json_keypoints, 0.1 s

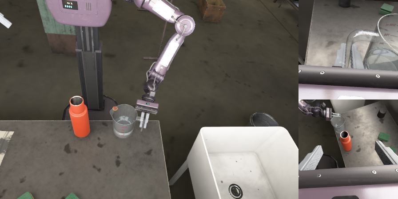R 495 -183 541, 17 71 -68, 97 -24 -1, 110. L 523 308 87, 90 -22 -37, -23 -97 3, 10. Camera 1054 153 944, -62 18 -76, 10 98 15
{"right": {"points": [474.9, -269.0, 622.6, 432.3, -167.4, 541.9, 558.4, -198.9, 540.4]}, "left": {"points": [414.8, 334.7, 132.0, 519.4, 293.4, 87.5, 526.2, 322.2, 86.6]}}

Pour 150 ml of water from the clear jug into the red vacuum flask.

{"right": {"points": [474.7, -269.2, 622.5, 432.2, -167.6, 541.9, 558.3, -199.1, 540.5]}, "left": {"points": [414.8, 334.6, 132.3, 520.4, 298.1, 87.5, 525.0, 317.6, 87.0]}}
